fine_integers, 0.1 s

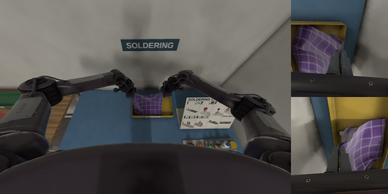R 568 -136 213, 34 15 -93, -94 0 -34, 2. L 566 99 209, 37 -9 -92, 93 2 37, 2. Base. Head 0 57. Camera 127 0 845, 54 0 -84, 0 -100 0
56792,-13552,21309,-19931,19409,-1905,238,56614,9853,20873,19741,19721,2867,241,0,0,0,12,9996

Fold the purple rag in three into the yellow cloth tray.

59073,-13587,19411,-20473,19940,-1922,233,58887,9859,19067,20210,20310,2632,312,3,-3,-3,13,9996
